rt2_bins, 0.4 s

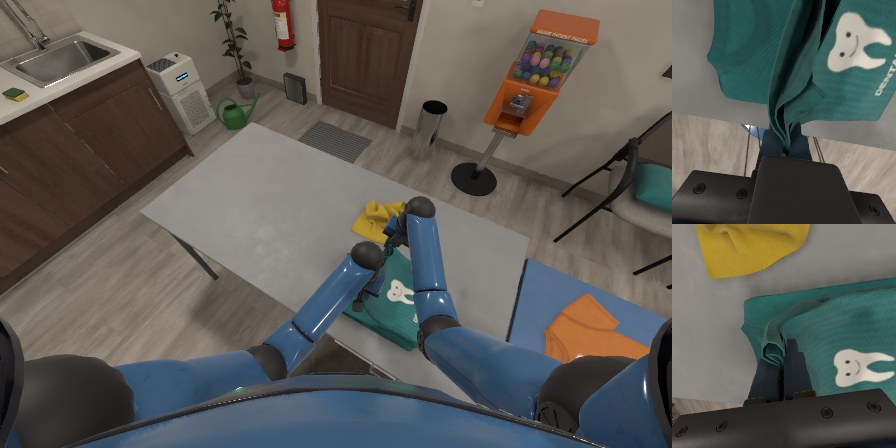R 555 -180 962, 10 18 -98, -45 -87 -21, 9. L 384 -86 963, -4 -6 -100, -46 -89 7, 9. Base. Head 0 56. Camera 102 0 1754, 56 0 -83, 0 -100 0

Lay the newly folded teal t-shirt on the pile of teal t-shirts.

0 134 142 115 118 133 127 244 135 142 114 121 132 127 242 128 128 128 128 128
